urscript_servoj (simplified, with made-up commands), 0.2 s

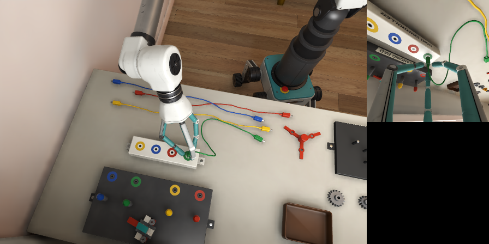R joints 74 101 -79 83 -63 55 74, 504 -627 861, 47 16 -87, 12 96 25, 26, tips 0 -19 199, 17 10 199, -16 10 199. Torso joints 255. Base. Camera 690 -656 1556, -38 3 -93, 11 99 -1
servoj([1.2838, 1.7599, -1.3853, 1.4446, -1.0971, 0.9679, 1.2880])
rq_move(217)
set_thumb([0.000, -0.019, 0.199])
set_index([0.017, 0.010, 0.199])
set_middle([-0.016, 0.010, 0.199])
set_torso([0.255])
set_base([0.000, 0.000, 0.0000])

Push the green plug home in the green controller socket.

servoj([1.2811, 1.7606, -1.3897, 1.4489, -1.0956, 0.9601, 1.2898])
rq_move(227)
set_thumb([0.000, -0.015, 0.199])
set_index([0.015, 0.009, 0.199])
set_middle([-0.014, 0.008, 0.199])
set_base([0.000, 0.000, 0.0003])
